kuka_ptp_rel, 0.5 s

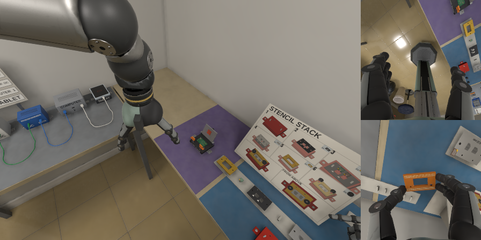R joints 78 114 -106 110 -62 -3 21, 207 -607 945, 1 2 -100, 45 89 2, 62, tips 0 -41 145, 23 39 147, 0 39 147, -23 98 133. L joints 132 27 -107 124 -71 33 -83, 401 85 1225, 0 0 -100, 0 -100 0, 126, tips 0 76 145, 23 -74 147, 0 -74 147, -23 -74 147. Torso joints 855. Base. Camera 133 -2 1583, 69 0 -72, 0 -100 0

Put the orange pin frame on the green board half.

R: PTP_REL {A1 0.40, A2 -6.98, A3 2.49, A4 8.00, A5 -3.32, A6 -3.76, A7 13.47}
R: GRIP(58.4)
L: PTP_REL {A1 0.36, A2 0.03, A3 0.19, A4 -0.08, A5 -0.17, A6 0.46, A7 -0.06}
SET_torso({t1 -3.0})
